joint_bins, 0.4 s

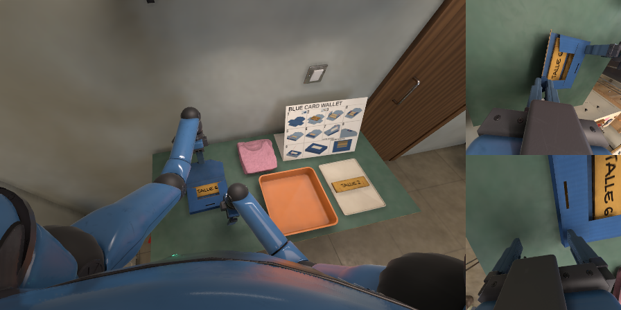R joints -40 -2 95 8 -88 -67, 338 43 38, -2 17 -99, 96 29 3, 93. L joints 0 33 61 7 -114 -70, 545 186 132, -35 -11 -93, -88 -28 37, 11. Torso joints 797. Base. Camera 97 5 890, 54 4 -84, 7 -100 0

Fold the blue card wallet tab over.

128 128 128 128 128 128 254 128 124 135 130 128 130 30 128 128 128 128
